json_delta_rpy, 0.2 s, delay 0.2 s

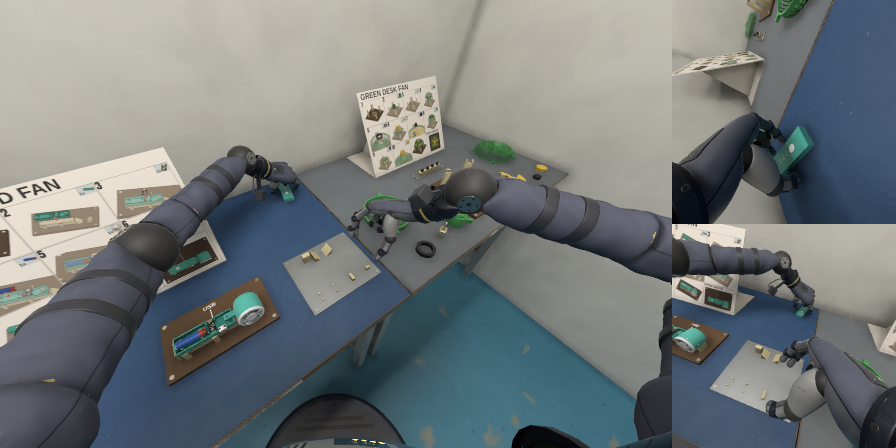R 442 -81 122, -24 40 -89, 84 54 2, 62, tips 15 8 124, 24 85 125, 6 85 125, -10 40 66, -21 39 59. L 782 152 17, 42 16 -89, -35 94 0, 34, tips 15 -13 124, 15 -81 125, 6 -44 74, -10 -40 66, -22 -39 59. Base. Camera 131 -3 503, 70 -3 -72, -4 -100 0

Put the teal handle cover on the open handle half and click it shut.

{"left": {"grip": 0.15, "thumb": {"thumb_x": 0.0, "thumb_y": -5.2, "thumb_z": 0.1}, "index": {"index_x": 0.0, "index_y": 6.4, "index_z": 0.1}}}
